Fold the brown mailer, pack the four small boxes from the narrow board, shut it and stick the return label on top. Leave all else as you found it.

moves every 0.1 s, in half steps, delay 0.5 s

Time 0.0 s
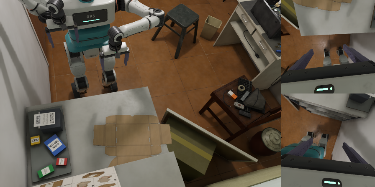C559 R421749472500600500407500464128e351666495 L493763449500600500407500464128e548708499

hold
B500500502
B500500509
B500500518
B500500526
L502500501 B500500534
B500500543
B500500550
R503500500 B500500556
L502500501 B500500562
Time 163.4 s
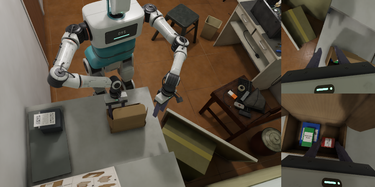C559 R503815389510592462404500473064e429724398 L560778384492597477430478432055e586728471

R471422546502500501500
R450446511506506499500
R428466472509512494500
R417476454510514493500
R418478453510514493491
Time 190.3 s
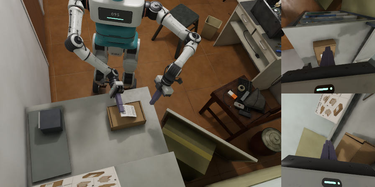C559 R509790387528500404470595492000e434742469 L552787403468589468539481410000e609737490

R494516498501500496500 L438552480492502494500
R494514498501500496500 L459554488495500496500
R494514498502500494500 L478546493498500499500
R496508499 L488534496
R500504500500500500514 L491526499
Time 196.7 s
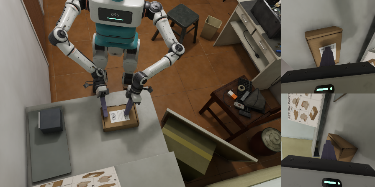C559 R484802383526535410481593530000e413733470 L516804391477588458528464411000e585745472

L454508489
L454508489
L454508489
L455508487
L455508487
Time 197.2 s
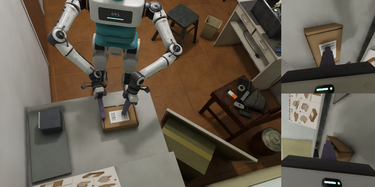C559 R482803382526533409481594528000e412736470 L511804390478588458528464411000e580745470

L454508489
L452508487
L455508487
L471508492
L486506495
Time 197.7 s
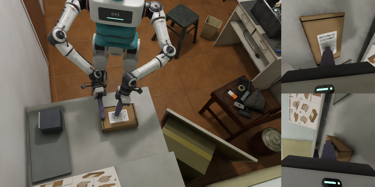C559 R482803382525533409481594528000e412736470 L500804388478588458528464411000e570745467

L495506496
hold
R506516505
R503500502503498500500
R498478499
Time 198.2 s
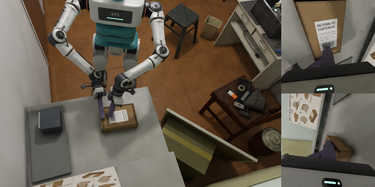C559 R482804382525533409481594528000e412736470 L490804386478588458527464411000e560744465

R480450497500500500500 L499498494
R458430499500502500540 L502492494
R447434511500500500540 L496492492499502502500
R443438520500500500540 L488498496
R440442525500500500540 L490508497500500500500
R440444525500500500540 L497514498
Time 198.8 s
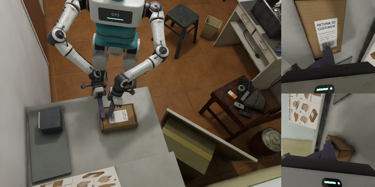C559 R482802382526533409481594529000e411734470 L490804386478588458527464411000e560744465

R438446527500500500540 L500512500
R442450525500500500537
R465470514
hold
hold
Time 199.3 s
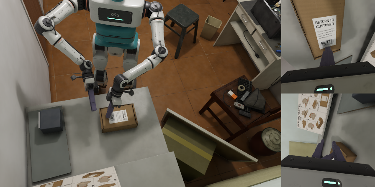C559 R467784386526533409481594529042e396719477 L488804384477588458527465410000e558744465

hold
L514472505
L529436511503500500500
L549422518503500502500
L564434527506502502540
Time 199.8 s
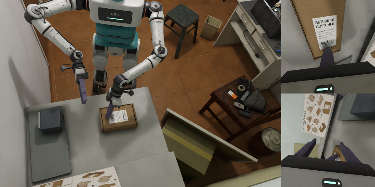C559 R456774391526533409481594529100e384712486 L488804384477588458527464411000e558744465

R500500500 L575446530506502502540
L578454532509502501540
L580456533509502501540
L578456535508502503540
L580458533508500503540
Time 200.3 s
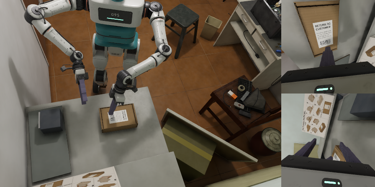C559 R456774391526533409481594529100e385712485 L494794387476588459527466410000e565740465

L580458533507500500531
L580456533507502500500
L574460531507502500500
L546476519
L515492506503500500500
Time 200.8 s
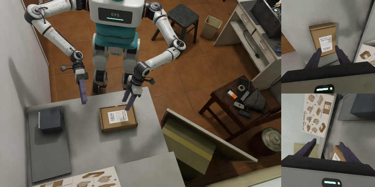C559 R456774391526533409481594529100e385712486 L515780395474590465526472408069e585735471

hold
hold
hold
hold
hold
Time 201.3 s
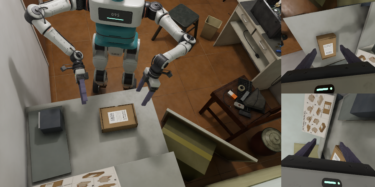C559 R457774391526533409481594529100e385712486 L534770403473591469526476406100e597731479

L501500498
hold
hold
hold
hold
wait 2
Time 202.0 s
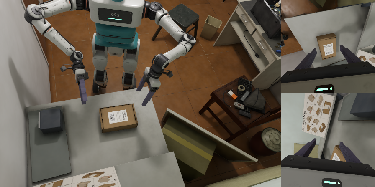C559 R456774391526533409481594529100e385712485 L534770403473592470526477406100e597731479

hold
hold
hold
hold
hold
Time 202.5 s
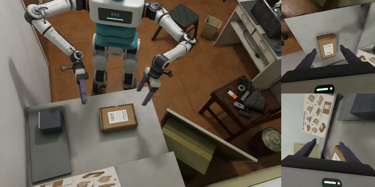C559 R456774391526533409481594529100e385712485 L534770403473592470526477406100e597731479

hold
hold
hold
hold
hold
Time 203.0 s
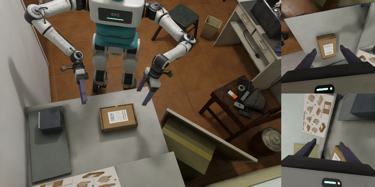C559 R456774391526533409481594529100e385712485 L534770403473592470526477406100e597731479

done
